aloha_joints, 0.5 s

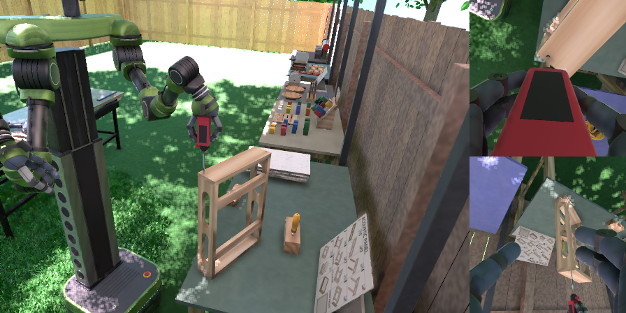R joints 53 26 129 38 -108 -153, 449 -475 1372, 39 41 -82, -77 63 -5, 55, tips 0 -37 145, 12 35 146, -12 36 147. L joints -29 63 71 -30 -103 -145, 692 -60 1419, 0 0 -100, 94 35 -1, 35, tips 0 25 143, 12 -27 146, -12 -26 146. Torso joints 831. Base. Camera 1229 -900 1867, -39 80 -46, 88 47 6
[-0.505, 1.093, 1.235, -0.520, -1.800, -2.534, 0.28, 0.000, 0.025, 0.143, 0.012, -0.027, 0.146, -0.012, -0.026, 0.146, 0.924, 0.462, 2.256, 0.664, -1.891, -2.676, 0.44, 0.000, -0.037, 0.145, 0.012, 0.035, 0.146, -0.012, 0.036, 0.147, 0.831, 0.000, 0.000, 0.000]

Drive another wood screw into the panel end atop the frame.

[-0.503, 1.067, 1.228, -0.506, -1.778, -2.529, 0.16, 0.000, -0.016, 0.121, 0.012, 0.009, 0.132, -0.012, 0.009, 0.131, 0.919, 0.466, 2.250, 0.659, -1.890, -2.675, 0.44, 0.000, -0.036, 0.145, 0.012, 0.035, 0.146, -0.012, 0.036, 0.147, 0.830, 0.000, 0.000, 0.000]
